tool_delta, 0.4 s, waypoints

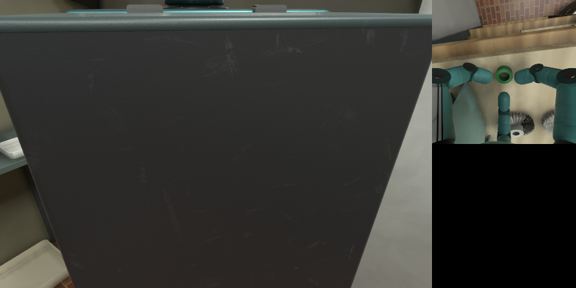R 464 519 760, 0 100 0, -95 0 -32, 34, tips 0 -27 136, 22 12 136, -22 12 136. Base. Camera 1366, 0 45 89, 100 0 0

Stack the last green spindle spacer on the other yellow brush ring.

R500500523500500500503t500499501i501501501m499501501 B500500500
